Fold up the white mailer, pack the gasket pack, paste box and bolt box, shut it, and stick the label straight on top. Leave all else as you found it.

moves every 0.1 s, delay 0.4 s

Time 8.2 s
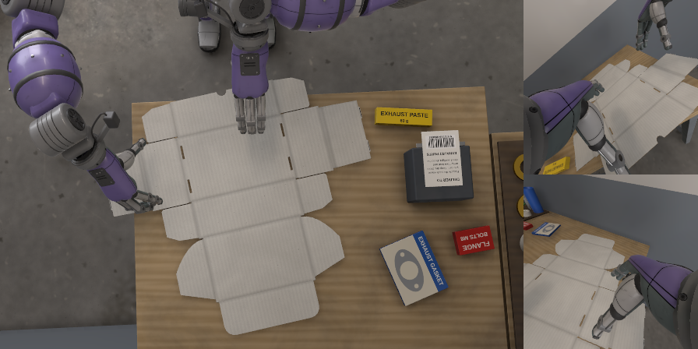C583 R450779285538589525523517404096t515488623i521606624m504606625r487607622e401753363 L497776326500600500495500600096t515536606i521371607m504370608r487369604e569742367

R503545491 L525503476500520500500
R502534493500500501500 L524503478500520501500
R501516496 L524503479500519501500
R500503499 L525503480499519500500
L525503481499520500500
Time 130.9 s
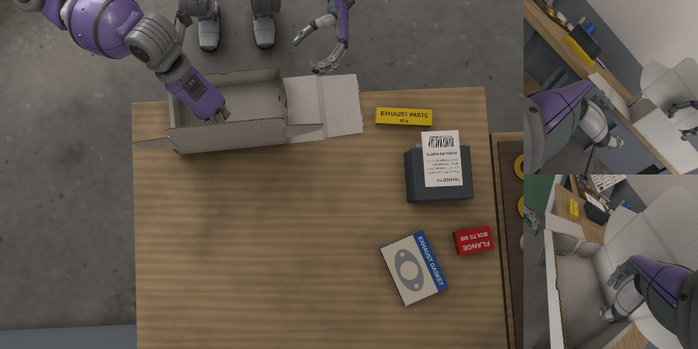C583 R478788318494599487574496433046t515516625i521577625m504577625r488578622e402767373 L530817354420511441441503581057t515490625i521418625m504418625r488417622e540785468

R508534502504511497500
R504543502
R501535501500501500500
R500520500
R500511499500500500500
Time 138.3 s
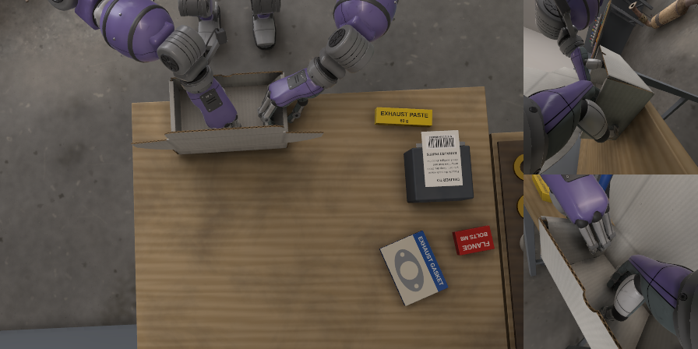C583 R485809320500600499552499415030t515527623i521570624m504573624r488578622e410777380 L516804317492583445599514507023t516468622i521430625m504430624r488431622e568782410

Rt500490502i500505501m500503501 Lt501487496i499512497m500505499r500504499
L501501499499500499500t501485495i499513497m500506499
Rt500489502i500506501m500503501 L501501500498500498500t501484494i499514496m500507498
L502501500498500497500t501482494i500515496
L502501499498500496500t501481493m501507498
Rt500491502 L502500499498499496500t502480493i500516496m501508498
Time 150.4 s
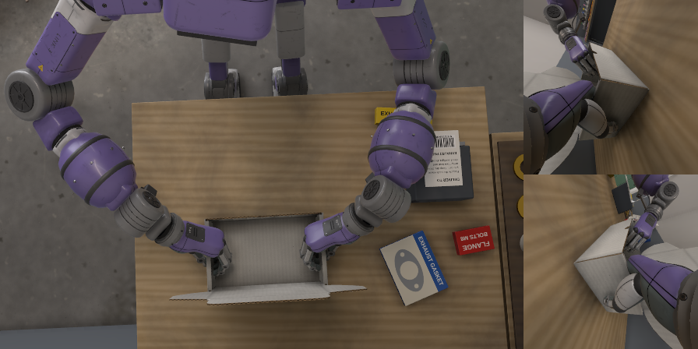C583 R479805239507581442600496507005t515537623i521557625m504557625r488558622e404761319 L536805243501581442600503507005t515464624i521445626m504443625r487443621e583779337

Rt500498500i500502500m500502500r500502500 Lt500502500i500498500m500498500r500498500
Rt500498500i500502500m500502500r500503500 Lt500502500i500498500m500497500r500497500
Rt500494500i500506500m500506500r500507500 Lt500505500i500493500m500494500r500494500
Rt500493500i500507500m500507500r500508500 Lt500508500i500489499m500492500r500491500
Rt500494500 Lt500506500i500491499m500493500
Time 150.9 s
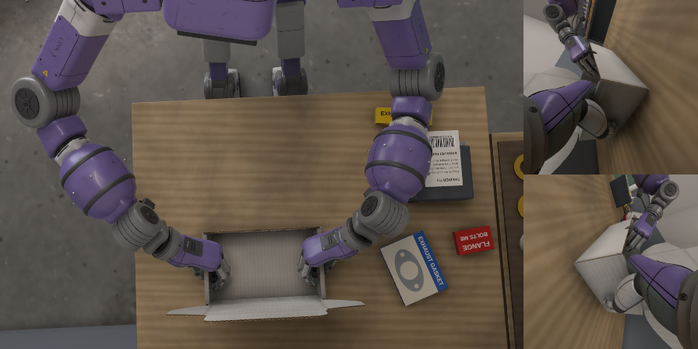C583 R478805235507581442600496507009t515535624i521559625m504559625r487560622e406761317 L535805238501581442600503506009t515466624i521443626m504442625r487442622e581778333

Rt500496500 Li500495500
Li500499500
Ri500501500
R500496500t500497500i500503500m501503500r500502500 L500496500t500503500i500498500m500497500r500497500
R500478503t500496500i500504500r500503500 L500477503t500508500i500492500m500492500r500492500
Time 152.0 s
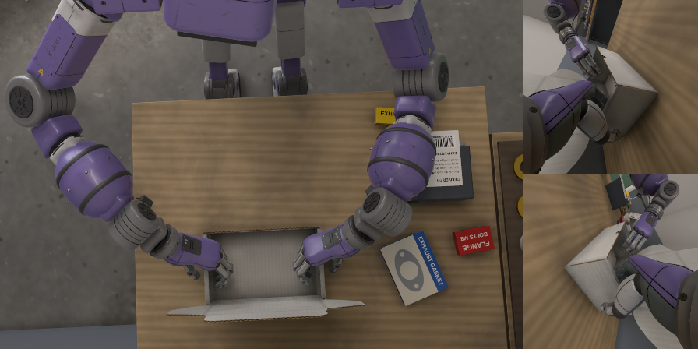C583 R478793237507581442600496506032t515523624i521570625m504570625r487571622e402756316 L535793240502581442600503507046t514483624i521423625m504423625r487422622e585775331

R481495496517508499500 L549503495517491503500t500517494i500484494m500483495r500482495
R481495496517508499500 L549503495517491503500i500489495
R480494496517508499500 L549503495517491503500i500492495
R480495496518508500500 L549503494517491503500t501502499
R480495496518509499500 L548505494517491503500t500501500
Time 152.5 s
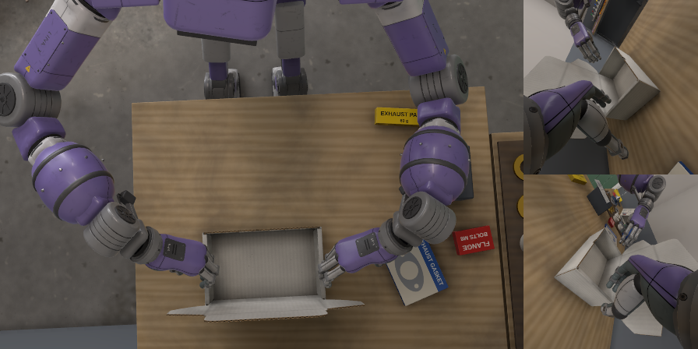C583 R470782238502592461600495495032t515523624i521570625m504570625r487571622e401749312 L554785241503592462598505519096t515512623i521396625m504394625r487396621e591767326

R482496495516510498500 L542515495514492502500t503501500
R484496494514511497500 L533524497511494501500t500500499i500499500
R487496493512513495500 L519520498507496500500t499500499
R489496491510515493500 L507508499
R490497491508516493500
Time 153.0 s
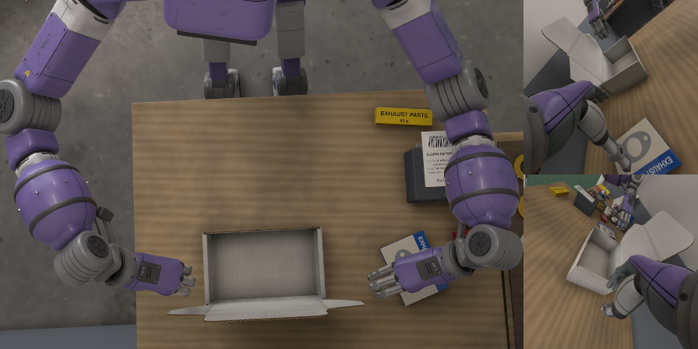C583 R459779237501600491598498478032t515523624i521570625m504570625r487571622e403745307 L580787239500600492593503536096t516520619i521387620m504386621r487385617e594755318

R491497491507516493500
R492497491507516493500
R492497491507516492500e496498502
R492497491507516492500
R492497491507516492500
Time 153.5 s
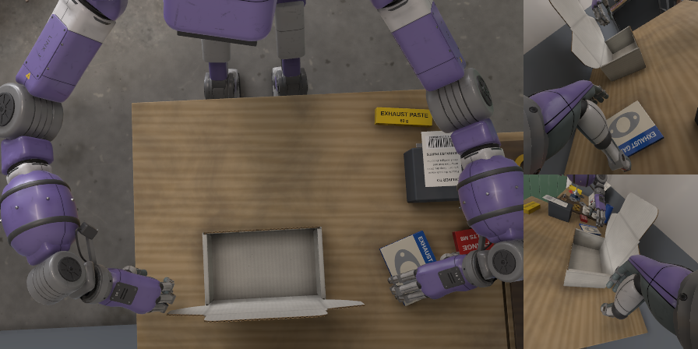C583 R454777234512599509588494454032t515523624i521570625m504570625r487571622e404744307 L586794239500600500592500540096t515520618i521386620m504386621r487385617e593752315

R493497491507516493500
R492497491507516493500
R492497492507516493500
R492497492507516492500
R492497492507516492500
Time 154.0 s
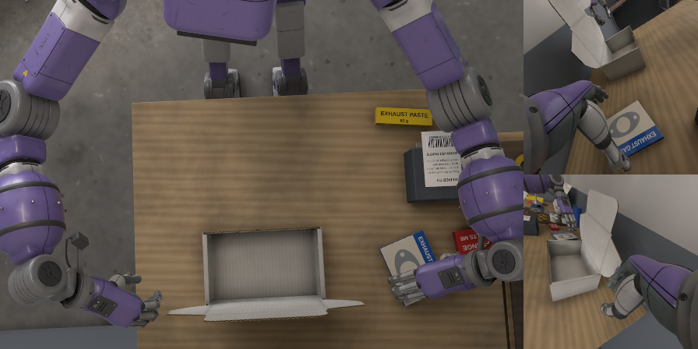C583 R450775229529594517570491429032t515523624i521570625m504570625r487571622e403744308 L586794239500600500592500540096t515520618i521386620m504386621r487385617e593752315

R492498492508516492500
R492498493508516492500
R493498493507516492500
R497498494505515491500
R500500494504515490500
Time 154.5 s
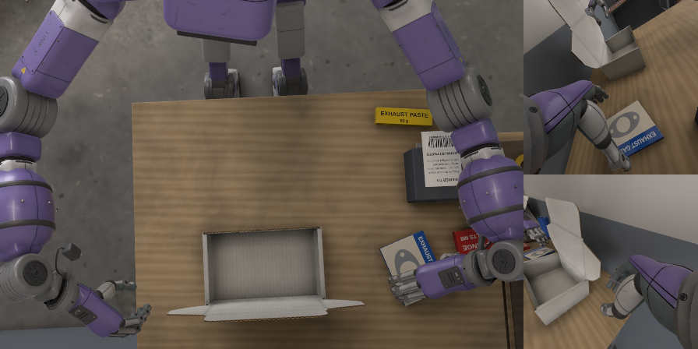C583 R447773225547586518545494411032t515523624i521570625m504570625r487571622e401744309 L586794239500600500592500540096t515520618i521386620m504386621r487385617e593753315

R504502496503514489500
R508503497502514487500
R511504498501514486500e494510513
R511504498501513486500
R510503498500512487500
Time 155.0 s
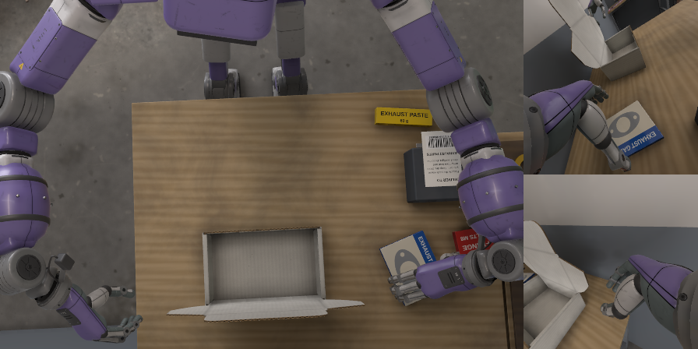C583 R446772221565575511518499402032t515523624i521570625m504570625r487571622e399747313 L586794239500600500592500540096t515520618i521386620m504386621r487385617e593753315

R509503498500512488500
R506503499500508492500
R503501499500504496500
R502500499
hold
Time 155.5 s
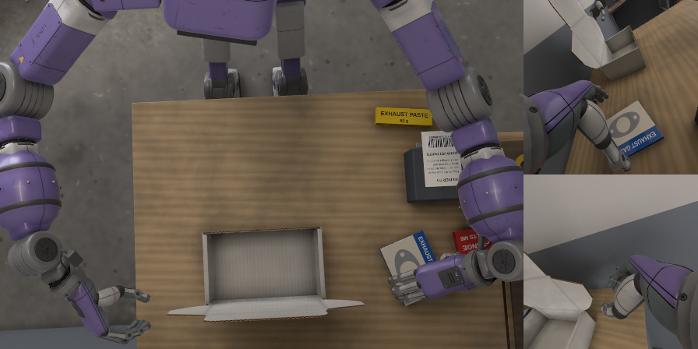C583 R452774219582558495494499400032t515523624i521570625m504570625r487571622e397753319 L586794239500600500592500540096t515520618i521386620m504386621r487385617e593752315

hold
hold
hold
hold
L500500501
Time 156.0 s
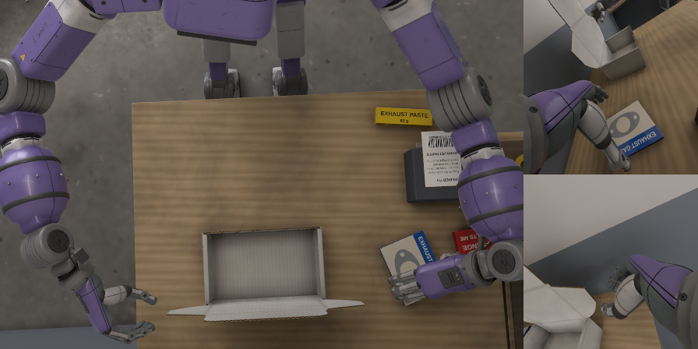C583 R453774219584553490488500401032t515523624i521570625m504570625r487571622e397754320 L586794239500600500592500540096t515520618i521386620m504386621r487385617e593752315

hold
L500499501
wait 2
L499511500t500498501i500502501m500502501r500502501
L499521500t500497501m500501500
L499526500t500499501m500502501
L500525499t500498501i500502501m500501500
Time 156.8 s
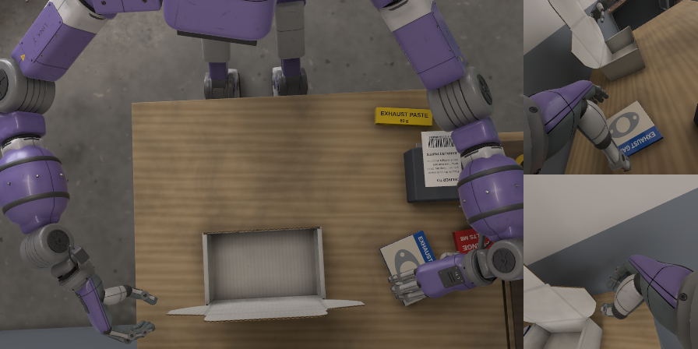C583 R453774219584553490488500401032t515523624i521570625m504570625r487571622e397754320 L586794239500600500592500540096t515520618i521386620m504386621r487385617e593753316

L500524500t500495502i500503501
L500523500t500499500i500501500
L500515500t500501500i500499500m500500501
hold
hold
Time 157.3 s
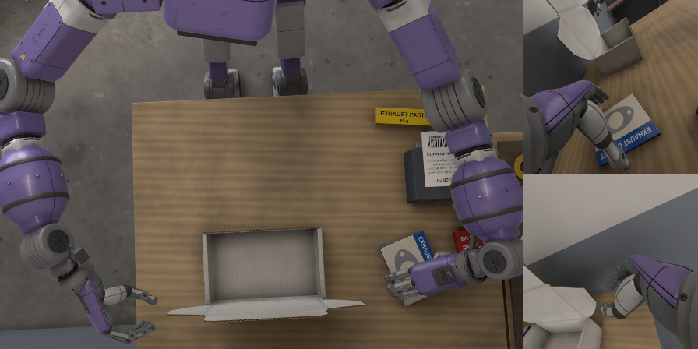C583 R453774219584553490488500401032t515523624i521570625m504570625r487571622e397754320 L586806239500600500592500540096t515517620i521390621m504388621r487387618e590755315

Lt500498501i500503501m500502501r500502501
Lt500493504i500508504m500508503r500507504
Lt500489504i500512504m500512503r500511503
Lt500489503i500511503m500511502r500511502
Lt500490501i500509501
Lt500501500i500502501m499500500r500506500
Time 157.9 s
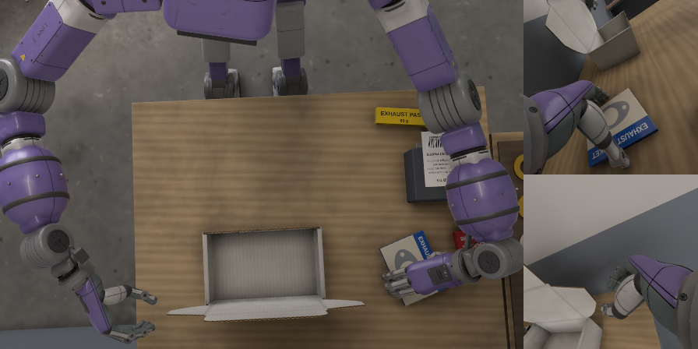C583 R453774219584553490488500401032t515523624i521570625m504570625r487571622e397754320 L586809239500600500592500540096t515517620i521390622m504389623r487388618e589756315

Lt500496501i500503501m500500501r500502501
Lt500491503i500506502m500501501r500502501
Lt500487503m500503500
Lt499486503i500509501m500507499r500501500
Lt499486504m500506500
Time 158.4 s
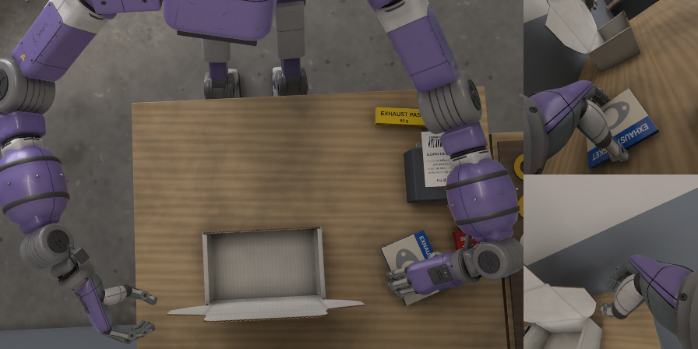C583 R453774219584553490488500401032t515523624i521570625m504570625r487571622e397754320 L586810239500600500592500540096t515512623i521399625m504399625r487400621e589756315

Li500509501
hold
L500497501m500504500
L500478504500501500500
L500458509500502500500
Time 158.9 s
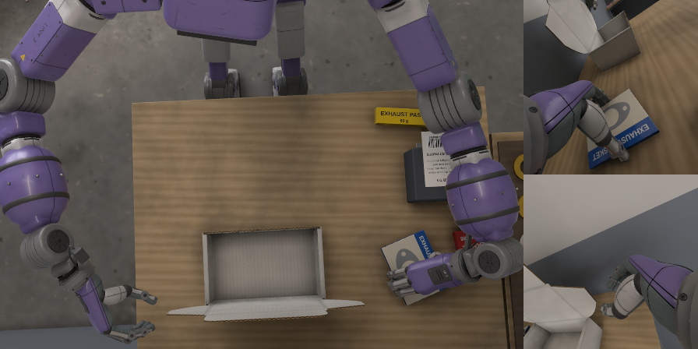C583 R453774219584553490488500401032t515523624i521570625m504570625r487571622e397754320 L586809239500600500592500540095t515511623i521401625m504401625r487400621e589756315

L499452521500504500500
L495457532500507501500
L482468531500508501500
L467477522501508501500
L453488510501507500500
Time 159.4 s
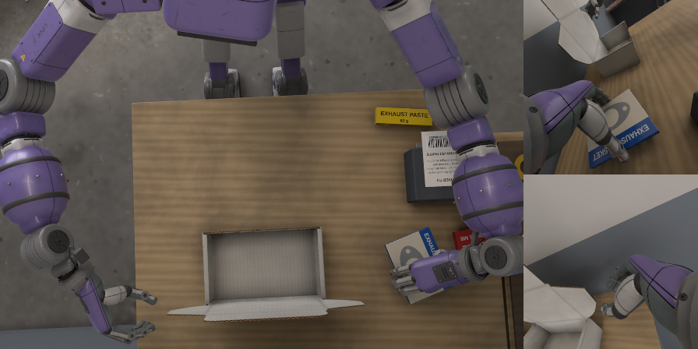C583 R453774219584553490488500401032t515523624i521570625m504570625r487571622e397754320 L586795244501600500593499537095t515511624i521401625m504400625r487400621e595756320

L446496500501506500500
L443500495501506501500
L444499494500505501500
L442500494500505501500
L443500495500505500500
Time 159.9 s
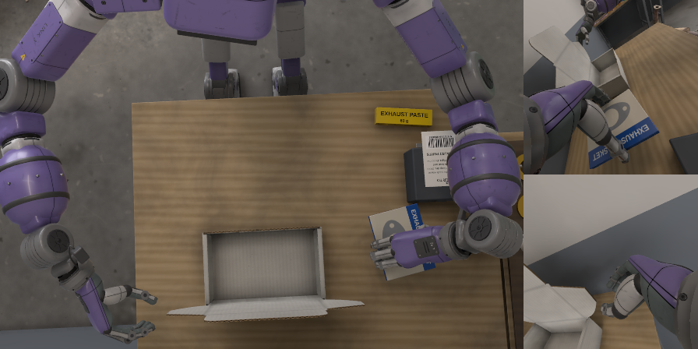C583 R453774219584553490488500401032t515523624i521570625m504570625r487571622e397754320 L567785253501600500597499525095t515511624i521401625m504400625r487400621e594761324

L443500495500505500500
L444500495500505501500
L444500493500505501500t501487503
L444500491500505500500
L449499485499505500500
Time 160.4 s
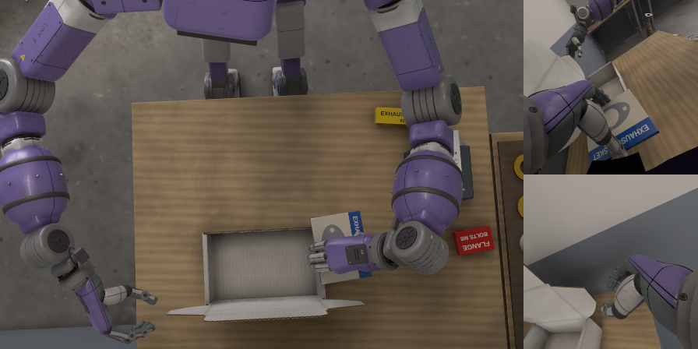C583 R453774219584553490488500401032t515523624i521570625m504570625r487571622e397754320 L540785250501600500599499516095t515511624i521401625m504400625r487400621e583763317

L455499482499504500500e473482479
L470500486e484483485
L487500493
L497500498500500501500
hold
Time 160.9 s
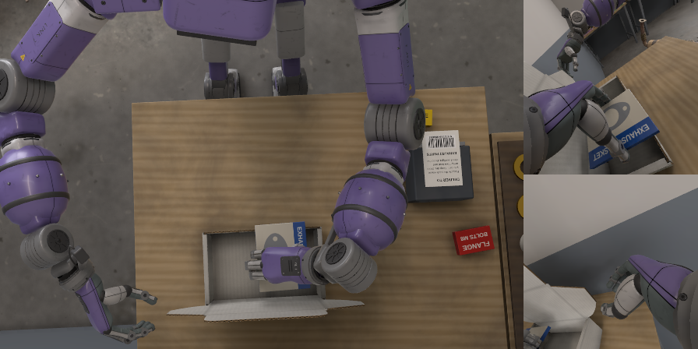C583 R453774219584553490488500401032t515523624i521570625m504570625r487571622e397754320 L510785243501600500600499507095t516511624i521401625m504401625r487400621e563759304

hold
hold
L500501498
L499506496500501500500
L499521496
L500537498
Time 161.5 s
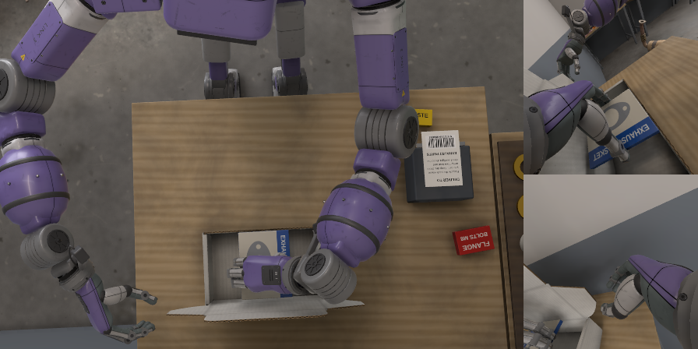C583 R453774219584553490488500401032t515523624i521570625m504570625r487571622e397753320 L507785241500600500600500506095t516511624i521401625m504401625r487400621e561757303

L500546500t499486503i499507501m500505501r501501500
L500544500
L500530500
L500516500
L500509500
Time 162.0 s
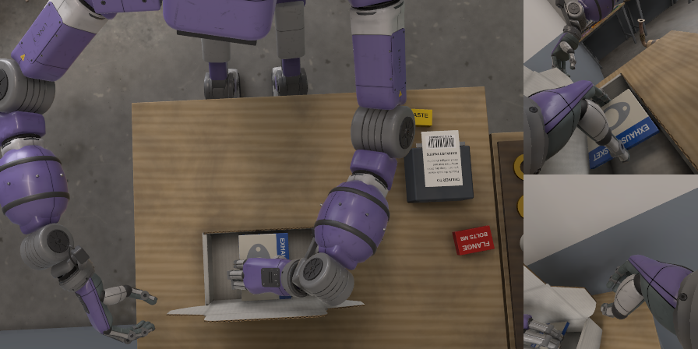C583 R453774219584553490488500401032t515523624i521570625m504570625r487571622e397754320 L506796240500600501600500505095t516511624i521401625m504401625r487400621e559760304

L500507500t499490502i500506501m500504500r500501500
L500504500t500497501i500502500m500501500
Lt500501500i500499500m500499500r500499500
Li500498500m500498500r500498500
Lt500501500i500498500m500498500r500497500
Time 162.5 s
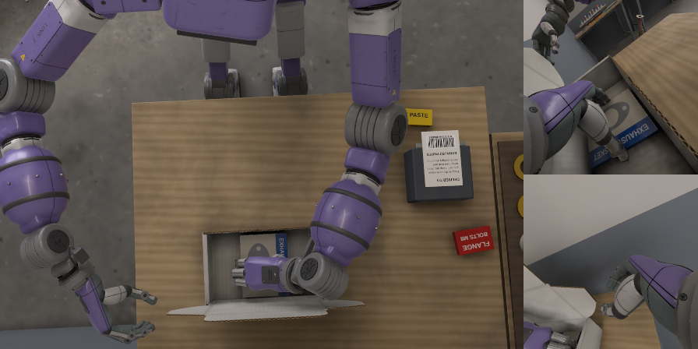C583 R453774219584553490488500401032t515523624i521570625m504570625r487571622e397753320 L506808240500600501600500505095t515510624i521401625m504400626r488400621e557762305

Li500498500m500497500r500497500
Lt500504498i500494499m500494499r500493499
Lt500505497i500492497m500492498r500492498
Lt500504498
Lt500501499
Lt502499500
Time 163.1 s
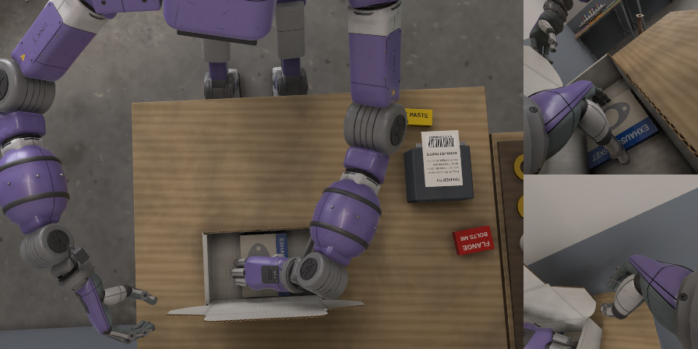C583 R453774219584553490488500401032t515523624i521570625m504570625r487571622e397753320 L506809240500600500600500505096t515513623i521397625m504397626r488397621e557762306

hold
hold
hold
Lt498500500
L500496500t498504498i500497498m500496497r500496498
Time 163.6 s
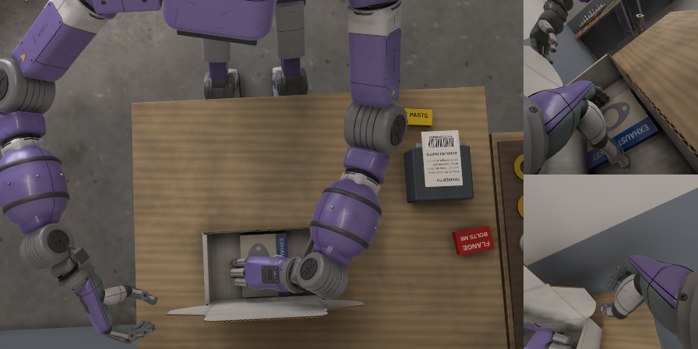C583 R453774219584553490488500401032t515523624i521570625m504570625r487571622e397753320 L506809240500600500600500505096t516516621i521390622m504390624r488389619e557762306

L500478500t498508496i500491494m500490494r500491494
L500458500t499513493i500487491m500488491r500489493
L501447501m500489492r500491494
L505450506500500500500t497506495r500494495
L517467518498501500500t500503497
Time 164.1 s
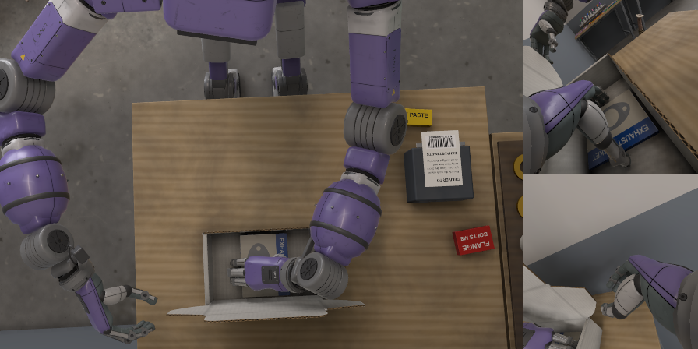C583 R453774219584553490488500401032t515523624i521570625m504570625r487571622e397754320 L506808240500600501600500505096t516518620i521389621m504388622r488387618e558762305

L530488531497501500500r500498498
L538499539497501500500
L538501540497502500500
L537503540497502500500
L538503541497502500500
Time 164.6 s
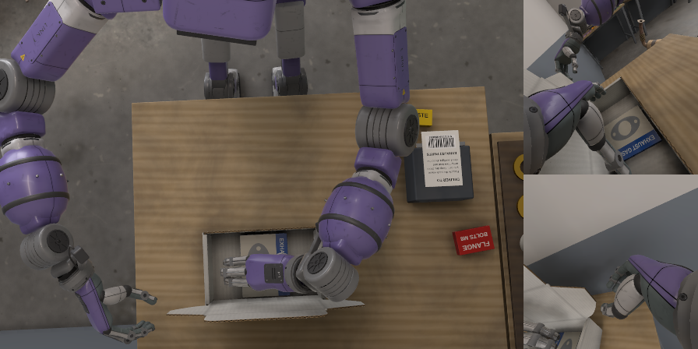C583 R453774219584553490488500401032t515523624i521570625m504570625r487571622e397754320 L511786245501600498600500505096t514530612i521377612m503375613r488376610e568761308

L538503541498502500500
L538503541498501500500
L538503540497501500500
L537503539497502500500
L537503539497502500500
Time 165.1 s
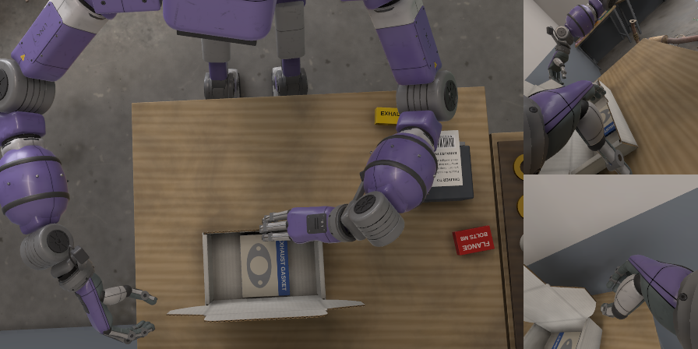C583 R453774219584553490488500401032t515523624i521570625m504570625r487571622e397754320 L530786266500600491600500502096t515531612i521377612m503375613r488375610e589769327

L538503540497501500500
L539502540497501500500
L538502540497502500500
L537502539497502500500e514484558
L536503539497501500500e500494556
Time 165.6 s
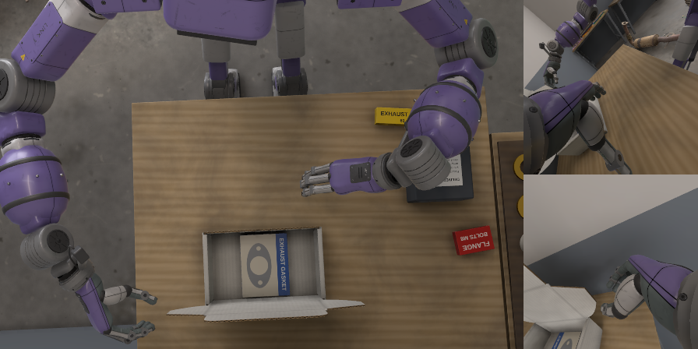C583 R453774219584553490488500401032t515523624i521570625m504570625r487571622e397754320 L550787287500599484600500500096t515531612i521377612m503375613r488375610e607766354

L537503539497501499500e490502555
L538504539497501499500
L531513532498501499500
L524522525
L514519514500500500500
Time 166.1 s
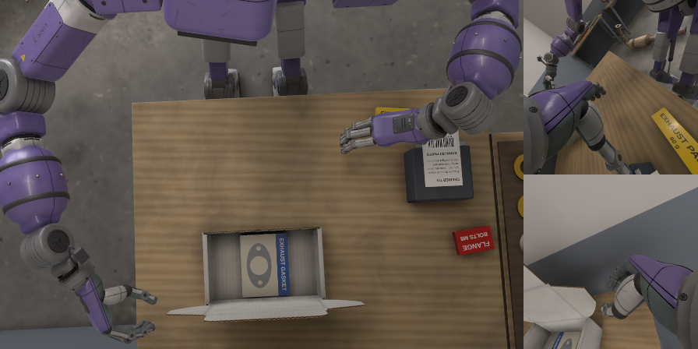C583 R453774219584553490489500401032t515523624i521570625m504570625r487571622e397754320 L569788307499597477600501497096t515531612i521377612m503375613r488375610e611760385

L506510506500500500500
hold
hold
L500500500
hold
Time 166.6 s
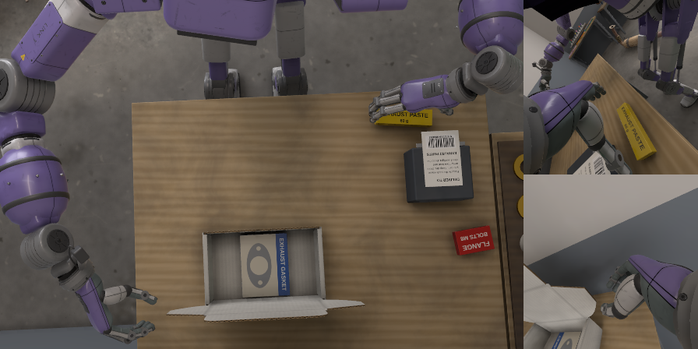C583 R453774219584553490488500401032t515523624i521570625m504570625r487571622e397754320 L582794320498596474600501496096t515531612i521377612m503375613r488375610e604762399

L500502500t500498501i500502501m501502502r500502502
L499514500m501501500
L499527500m500502501
L499534500
L499533500t500496502i500502501m500501501
L499521500t500493504i500504502m500502501
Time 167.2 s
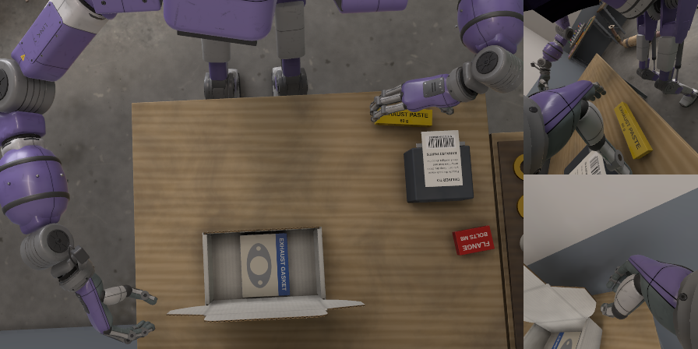C583 R453774219584553490488500401032t515523624i521570625m504570625r487571622e397754320 L582797320499597474600500496096t515530612i521378613m504376614r488377611e603763399

L500507500
hold
Lt500501500i500499500r500505504
Lt500500501i500500501m500501501r500506504
Lt500498501i500502501m500502501
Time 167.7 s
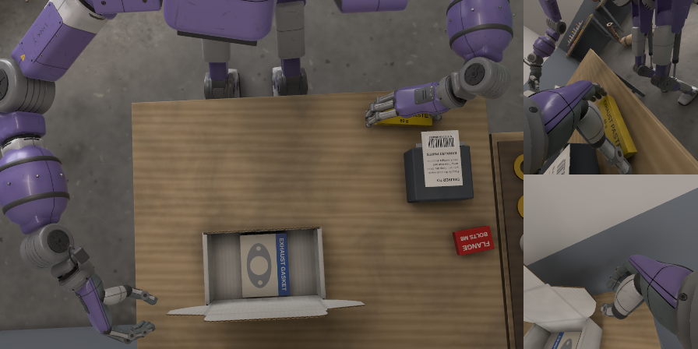C583 R453774219584553490488500401032t515523624i521570625m504570625r487571622e397754320 L581809320499597474600500496096t515524616i521382615m504379615r488377611e600766400

Lt500502499i500499500m500500501
Lt500497502i500504504m500505505r500506504
Lt500492505i500508506m500510507r500510506
Lt500490506i500512508m500512508r500507504
Lt500496502i500504502m500501500r500502501
Lt501497499m500497497
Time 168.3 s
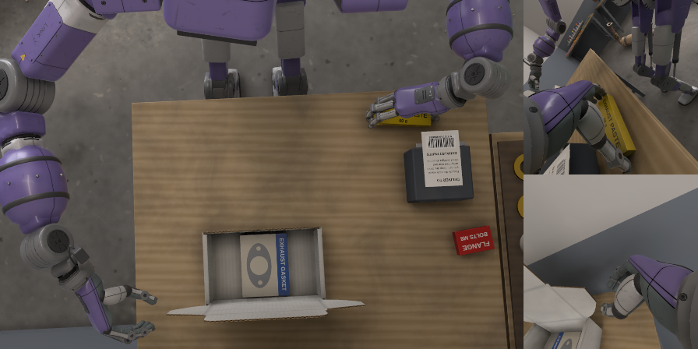C583 R453774219584553490488500401032t515523624i521570625m504570625r487571622e397754320 L581809320499597474600500496096t515523617i521382616m504380616r488383615e600766400

Lt501493501i500505501m500498497
R500500500 Lt501492501i500506501m500501499
Li500508503m500504501
Lt499493502i500509504m500504502r500502501
hold
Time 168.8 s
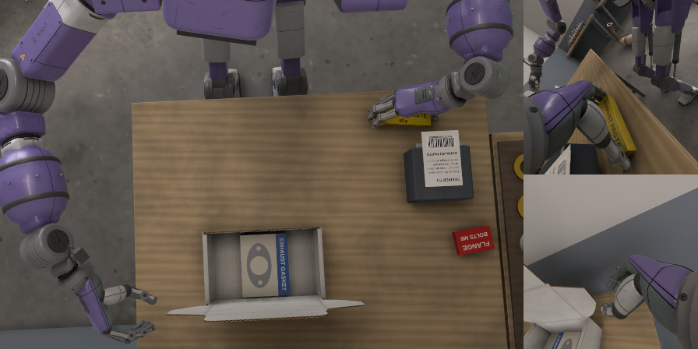C583 R453774219584553490488500401032t515523624i521570625m504570625r487571622e397754320 L581809320499597474600500496096t515519619i521385619m504385620r488390620e600766400

hold
L500479500m500502501
L500457500500499500500
L498446498500498499500
L494450494500497500500
L484464481
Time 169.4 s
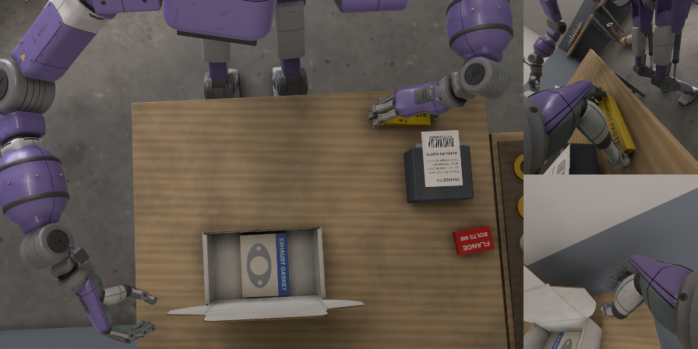C583 R453774219584553490488500401032t515523624i521570625m504570625r487571622e397754320 L581809320498597474600500496096t515516620i521386620m504387621r488392621e601765400

L473480469500499500500
L467492461500499500500e520492455
L465497459e517492451
L464500459500499501500e512493448
L464500459e503501447
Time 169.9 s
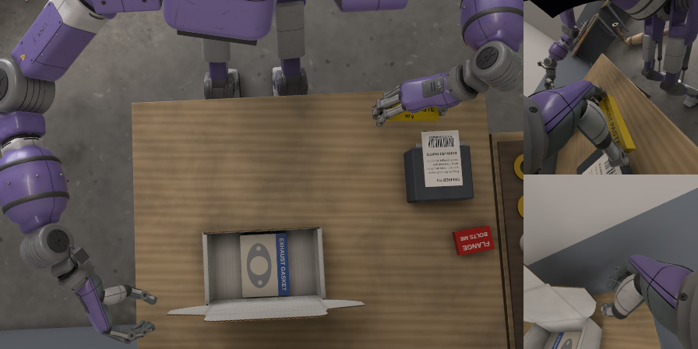C583 R453774219584553490488500401032t515523624i521570625m504570625r487571622e397754320 L577786315500597474600500499096t515515620i521386620m504386621r488392621e610759390

L464500459499498501500e491512446
L464500459e481520447
L463500459e474522448
L464500459499499500500e470519449
L463500460
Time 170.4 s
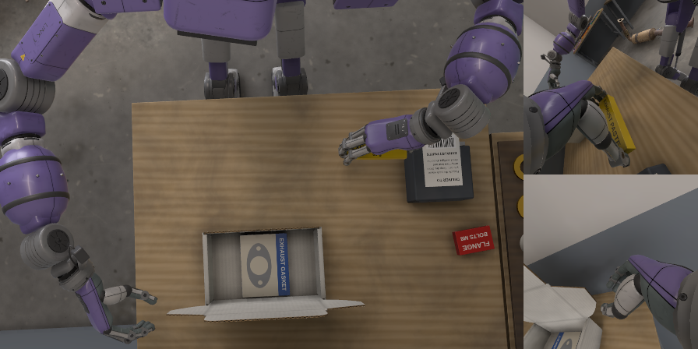C583 R453774219584553490488500401032t515523624i521570625m504570625r487571622e397754320 L559785294501597475600500501096t515515620i521386620m504386621r488392621e614759363

L464500460
L464499459499499501500
L464500459
L464500461
L464500461499499500500
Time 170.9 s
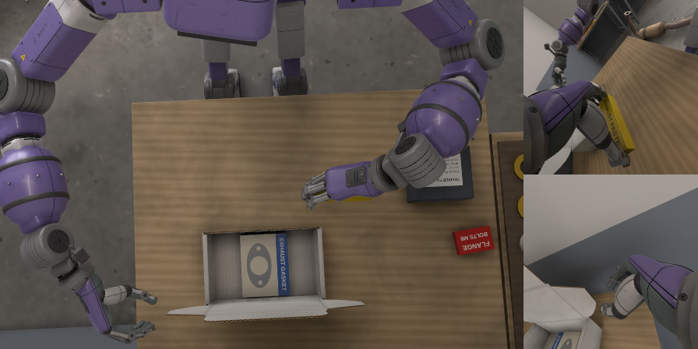C583 R453774219584553490488500401032t515523624i521570625m504570625r487571622e397754320 L540785273501597475600500503096t515515620i521386620m504386621r488392621e599767336

L465499460
L465500460500499500500
L465500461
L468500465499499500500
L479500477
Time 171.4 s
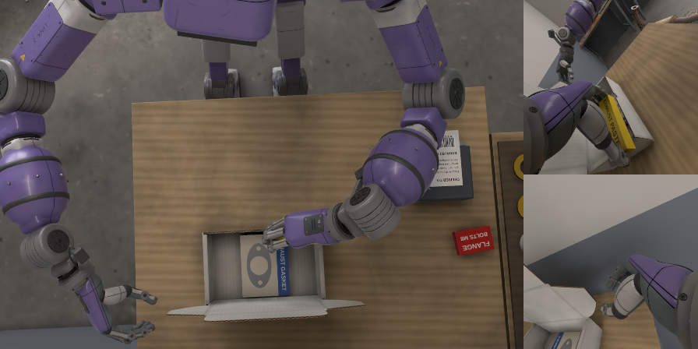C583 R453774219584553490488500401032t515523624i521570625m504570625r487571622e397754320 L522785252501597475600500505096t515515620i521386620m504386621r488392621e580766316

L491500489
hold
L500500499
hold
hold
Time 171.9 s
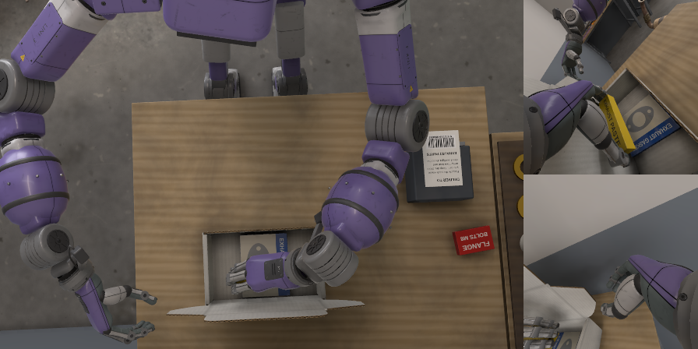C583 R453774219584553490488500401032t515523624i521570625m504570625r487571622e397754320 L507785235502597475600499506096t515515620i521386620m504386621r488392621e566760305

L502502498t499496501i499510504m501503501
L504506496500499500500
L504519496
L502532499
L500540500
